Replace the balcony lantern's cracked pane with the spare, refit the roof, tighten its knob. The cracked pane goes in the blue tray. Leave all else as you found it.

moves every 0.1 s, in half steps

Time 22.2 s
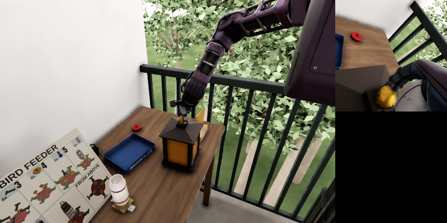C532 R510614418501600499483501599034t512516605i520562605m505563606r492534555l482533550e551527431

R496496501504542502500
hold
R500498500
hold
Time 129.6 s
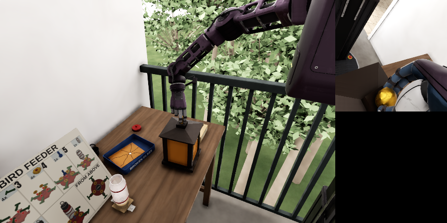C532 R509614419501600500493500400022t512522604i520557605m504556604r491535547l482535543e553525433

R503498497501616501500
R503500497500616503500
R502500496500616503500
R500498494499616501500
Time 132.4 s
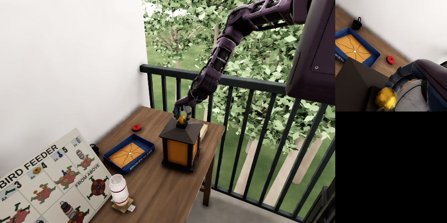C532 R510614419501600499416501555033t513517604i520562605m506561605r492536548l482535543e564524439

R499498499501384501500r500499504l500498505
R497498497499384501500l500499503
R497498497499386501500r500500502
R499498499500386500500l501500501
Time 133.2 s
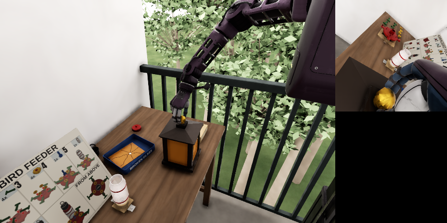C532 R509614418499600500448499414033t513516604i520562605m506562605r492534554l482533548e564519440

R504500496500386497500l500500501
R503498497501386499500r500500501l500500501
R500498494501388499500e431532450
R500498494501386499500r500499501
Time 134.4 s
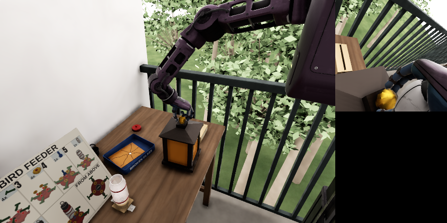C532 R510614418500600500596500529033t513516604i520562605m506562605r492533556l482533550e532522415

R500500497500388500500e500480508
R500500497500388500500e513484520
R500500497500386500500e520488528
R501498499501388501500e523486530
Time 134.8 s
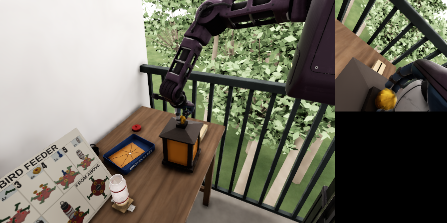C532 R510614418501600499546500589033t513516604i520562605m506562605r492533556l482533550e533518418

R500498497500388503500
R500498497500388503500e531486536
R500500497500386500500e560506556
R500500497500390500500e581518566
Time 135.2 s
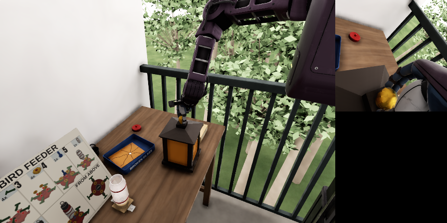C532 R510614418501600499469501595033t513516604i520562605m506562605r492533556l482533550e541516426

R500498500501408501500e582520558
R500498500500432503500e568514543
R500498500500464503500
R499500499501486501500
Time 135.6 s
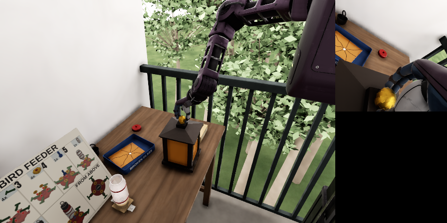C532 R510613418500600500433500575033t513516604i520562605m506562605r492533556l482533550e553518435

hold
hold
hold
R501498499499504501500t500505500i500495500m500496500e510506505
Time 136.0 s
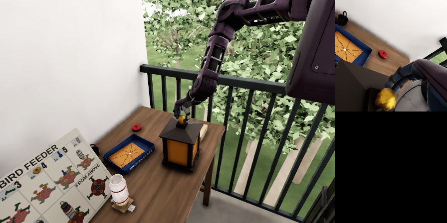C532 R510614418500600500433500574033t513516604i520562605m506562605r492533556l482533550e554519435

R501498499499506501500e514510506
R501498499500512500500t500505500e511514503
R500498497501520499500t499500500i500495500m500496501
R500498497500536500500i501500500m500496501
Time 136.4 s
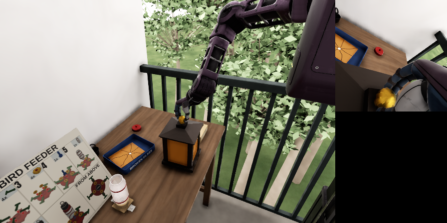C532 R510613419500600500442500581026t512519605i520558606m506558605r492533556l482533550e555521435

R500500497500552500500t500504499i500499500m500499500
R500500497500578500500t502513497i499495499m500497498r500501498l500500499e467520473
R500500497500602500500t503517496i499493498m499496497r500500497l500500498e438504457
R499500496501614499500t503516496i499492498m499495498e421486445
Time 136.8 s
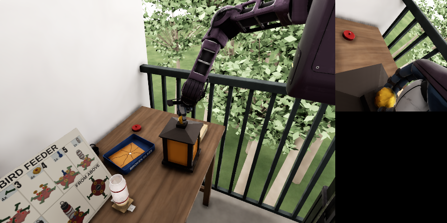C532 R510614418499600499496501600023t512521604i520557605m505556604r492534554l482533549e548524430

R497498497501616499500t504517495i499491497m499494498r500500498l501500498e419474439
R499498499501616499500t504519494i498490497r500500498l501500498e433474443
R497496500500618500500t504519494i498489497m500493497r500500498e456492456
R497496500500618500500t505520494r500500498l500500498
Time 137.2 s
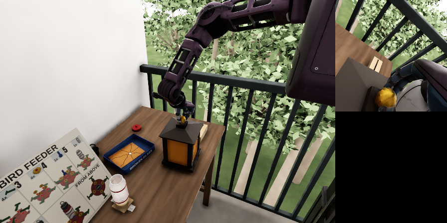C532 R510614418500600499570500571022t511522604i520557605m505556604r492533552l483533547e535520419

R499498501500618500500r500500498l500500498e492522483
R501498501500616500500e492514486
R499498501501616499500r500500498l500500498e495512486
R499498501501614499500e503514494
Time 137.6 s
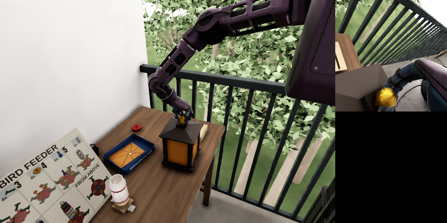C532 R510614418500600499600500498022t511522604i520557605m505556604r492533549l482533545e534524416

R501498501500616500500
R501498501501618501500
R501498501500616500500m500494498r500501499l500501499
R501498501500616500500e549498550
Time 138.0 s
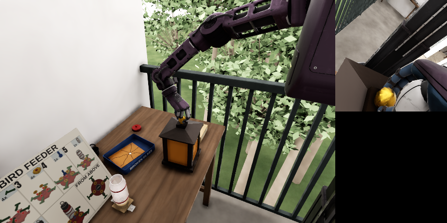C532 R509614418500600499568499426022t512522604i520557605m505556604r492534548l482534543e539528421

R504498502500612500500
R504498502501586499500e556494549
R503498500500558500500t506520494r499501499l500501500
R503498500500544500500
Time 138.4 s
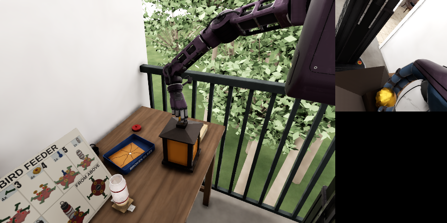C532 R509614418500600499519499402022t512522604i520557605m505556604r492535547l482535543e549527430

R504498499501540501500e539500527
R504498499501540501500
R504498499500542500500
R504498499500568500500
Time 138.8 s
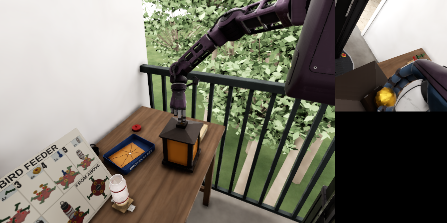C532 R509614418500600499490499401022t512522604i520557605m505556604r491535547l482535543e556526434

R504500499501596499500
R504498499501614501500
R503498497501616501500
R502498496500618500500
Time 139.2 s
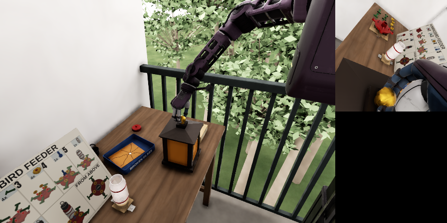C532 R509614419500600500423500436022t513522604i520557605m505556604r491535547l482535543e568521441

R500498494499616501500
R500498494500616503500e493482501
R500498494501616501500e511520500
R502498496501616499500e531558498
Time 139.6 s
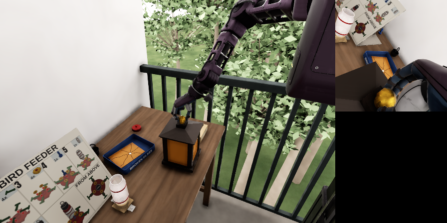C532 R509614419499600499401499512022t512521604i520556605m505555604r491535547l482535543e568518441

R502498496500616497500
R502500496500618497500
R502500496501616499500
R499498496501610499500e452542466
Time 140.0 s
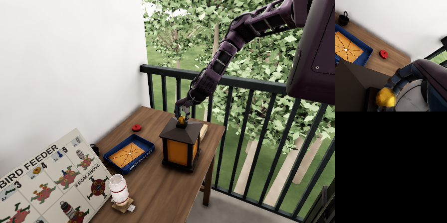C532 R510614419500600499440501580022t512521604i520557605m505556604r491535547l482535543e567530438

R499500493501600499500e418502462
R499500496501588499500e397464460
R497498497503574500500t506519494i498488496r500501500e405454460
R497496500504550499500e439470470
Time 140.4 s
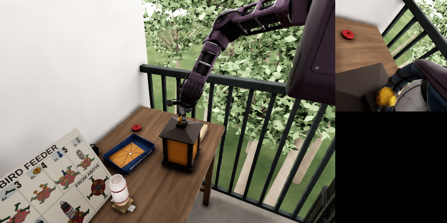C532 R510614418499600499493501600022t513522604i520558605m505556604r491535547l482535543e550527430

R497498500501526499500
hold
hold
R499500499
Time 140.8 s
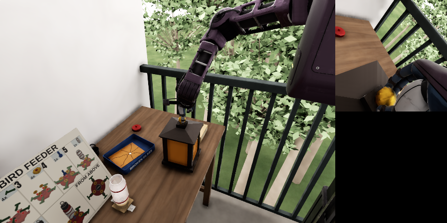C532 R510614418500600499500501600022t514522604i519558605m505556604r491536547l482535543e547525429

hold
hold
hold
R497498500500498500500t503515495i499490497m500495498
R497498500503494500500t501506498i500496499m500498499
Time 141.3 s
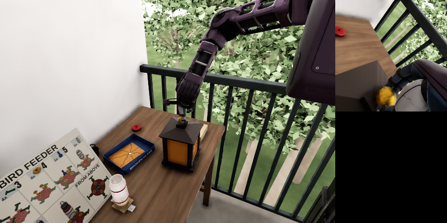C532 R510614418500600498499502600022t514522604i519558605m505556604r491536547l482535543e547525429

R497498500503484500500t500499500i500501500m500501500
R496498498503470500500t500497500i500503500m500503500
R497498500500450500500t500496500i500504500m500505500
R499498499500430500500
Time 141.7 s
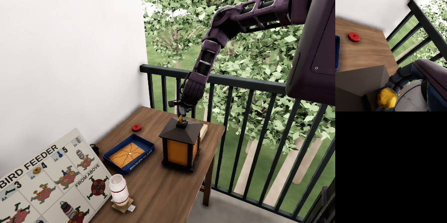C532 R510614418500600499474501597030t514518604i519561605m505560604r491536547l482535543e549524430

R501498499500410500500i500501500e564494542
R501500499500394500500t500498500r500499502l500500501e599514550
R503500500501388501500t499499500m500501501r500499503l500498504e613518548
R501498501501386504500r500497504l500499503
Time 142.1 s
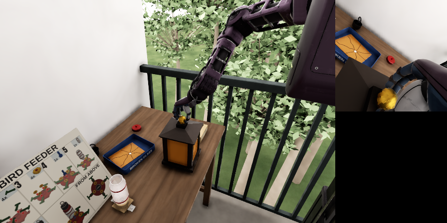C532 R510614418501600500416501555033t513517604i519562605m505562605r491535550l481534545e564525439

R500496500500384503500m501501501r500499505l501498505
R499498499500384500500
R497498497501386501500r500501503
R499498499499388501500r500500502
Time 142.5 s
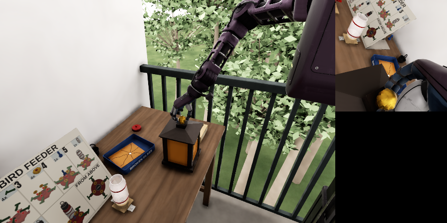C532 R509614418500600500403500477033t513517604i519562605m506562605r491534554l482533549e570519442

R500498500500386500500l500500501
R500498500500386500500r500500501e462504486
R499498496500386500500e469530482
R502500496499388499500e467546476
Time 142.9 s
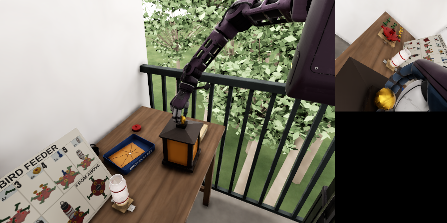C532 R509614418499600500449499414033t513517604i519562605m506562605r492534555l482533550e563519439

R503500497501388499500
R503500497501388499500e438538457
R502498496501386499500
R503498494500386497500
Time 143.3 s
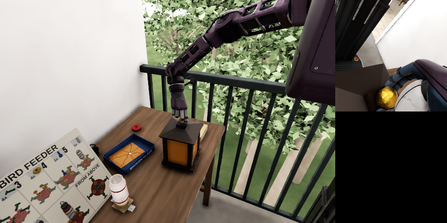C532 R510614419499600500525500403033t513517604i519562605m506562605r492534555l482533550e552527431

R500498494499386499500
R500498494500384500500e431504438
R502498493500386500500e435484443
R500498494503386500500
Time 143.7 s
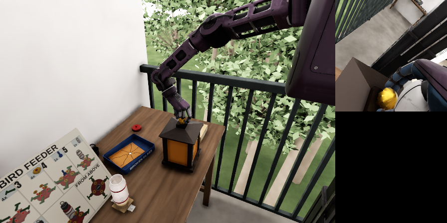C532 R510614418499600499587500450033t513517604i519562605m506562605r492534555l482533550e538528420

R502498496501386499500
R503498497501386499500
R503498497500386500500
R500498497500388500500e489470497
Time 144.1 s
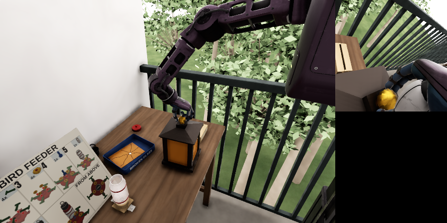C532 R510614418500600499596500528033t513517604i519562605m506562605r492534555l482533550e532522415

R500498497500388500500e501480510
R500500497501386501500e511484520
R503500497501386501500e523488530
R501498499501388501500
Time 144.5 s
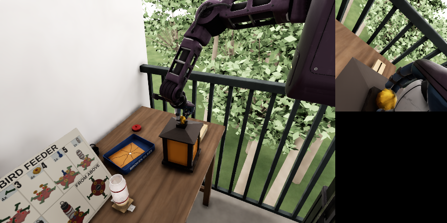C532 R510614418500600500547500588033t513517604i519562605m506562605r492534555l482533550e533518418

R500498497501388501500e519478526
R500500497500388500500e541496544
R500498497499386501500e564508560
R499498499499390501500e580514565
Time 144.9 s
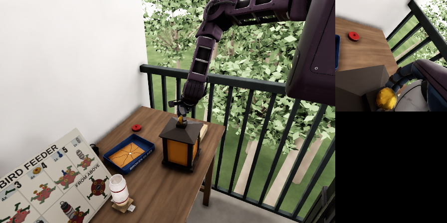C532 R510614418501600499470501595033t513517604i519562605m506562605r492534555l482533550e541517426

R500498497500408503500e577514556
R501500499501432501500e566516542
R500498500501462501500
hold
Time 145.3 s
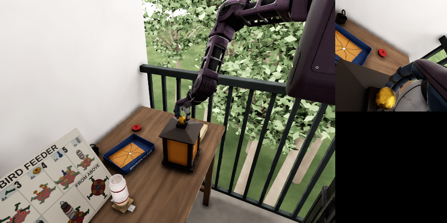C532 R510614418500600500434500575033t513517604i519562605m506562605r492534555l482533550e553519435

R499500499
hold
R500500500500500500500
hold
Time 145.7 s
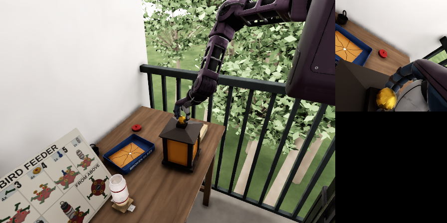C532 R510614419500600500433500575033t513517604i519562605m506562605r492534555l482533550e554519435

hold
R500498497500502500500t500504500i501496500m500495500
R499498496501506501500e510508505
R499498496501510501500t500504500i500496500m500495500e511516503
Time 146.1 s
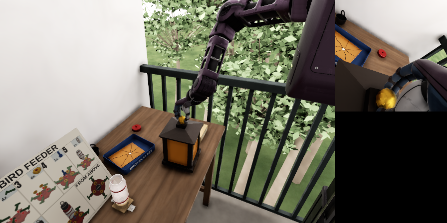C532 R510614418500600500435500576027t513519604i520559605m506558605r492534555l482533550e554519435

R500500497500518500500t500504500i500496500m500495500
R501500499500534500500i499498500m500497499
R500500497500554500500t502518495i499492498m499492497r500500498l500500498
R500500497500578500500t504530489i498486496m499487494l501500498e467520473
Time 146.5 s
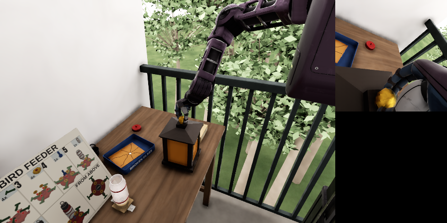C532 R510614418500600500460500591023t512521604i520557605m505556605r492534554l482533549e553523434

R500500497500596500500t505533485i498484494m499485493r500500497e443504460
R500500497501608499500t505533485i498482494m499484493l501501498e421482445
R499498499501610499500t505533485r500500498e420472441
R500498500501608499500i497482494m500484493r500500498l500500498e435478445
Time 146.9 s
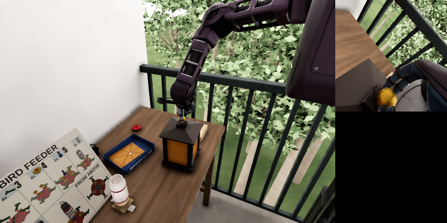C532 R510614418500600500532500595020t512522604i522556605m503555605r492534552l482534547e540521424

R500498500500610500500t504531487i496483494m501485494r500500498l500500498e458492458
R500498500500610500500t504528489i496485495m501487495r500500498
R500498500500612500500t504525491i497487496m500488495r500500498l500501498e493524484
R501500499500610500500t504522493i498489497m500489496r500501498e495520486
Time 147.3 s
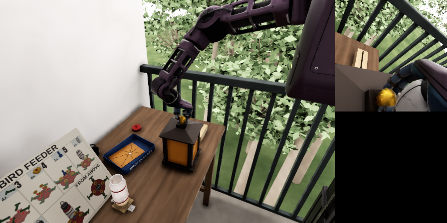C532 R510614418500600500589500545021t512522604i520556605m504555605r492534550l482534545e534523418

R501500499500608500500t504520493i498490497m500491496r500501498l500501498e492512486
R501500499500608500500t504518494m501492497e497514491
R501500499500608500500t504518495i498491497r500501499e507514502
R500498500500610500500t503521494i498489497m500490497l500501499
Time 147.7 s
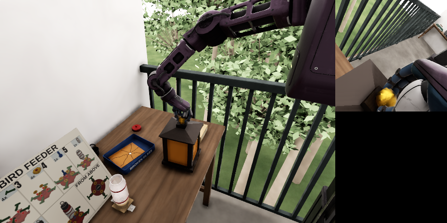C532 R510614418500600500596500472022t512521604i520557605m505556605r492535548l482535543e534526416

R500500500501610501500t503523492i498488496m500490496r500501499
R501500499501610501500t503524492i498487496m500489496
R501500499499610501500t503523492
R501500499499608501500
